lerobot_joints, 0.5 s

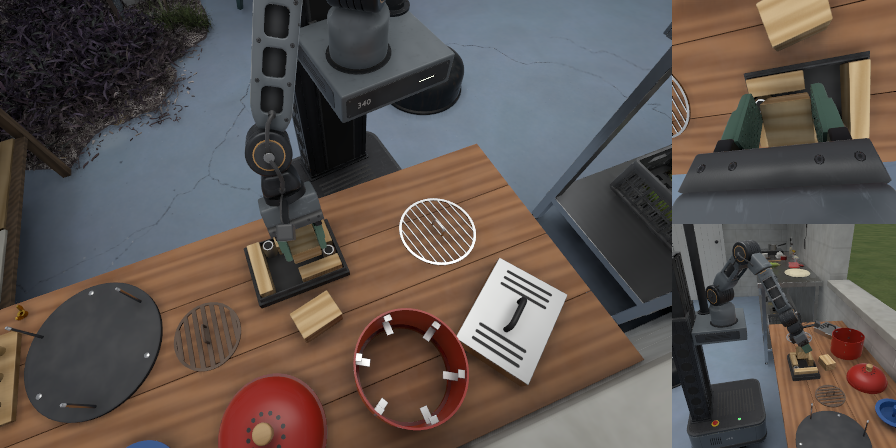R joints 46 37 109 -120 -23 -95, 455 -321 862, 49 -3 -87, -10 -100 -2, 54. Torso joints 491. Base. Camera 742 -362 1434, -46 17 -87, 44 90 -6
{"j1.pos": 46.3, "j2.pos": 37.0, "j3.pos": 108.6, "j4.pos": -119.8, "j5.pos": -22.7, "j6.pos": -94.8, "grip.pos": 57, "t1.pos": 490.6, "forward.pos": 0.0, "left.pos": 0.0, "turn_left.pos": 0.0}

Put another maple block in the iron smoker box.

{"j1.pos": 46.2, "j2.pos": 40.2, "j3.pos": 108.3, "j4.pos": -113.6, "j5.pos": -21.4, "j6.pos": -101.3, "grip.pos": 46, "t1.pos": 490.6, "forward.pos": 0.0, "left.pos": 0.0, "turn_left.pos": 0.0}
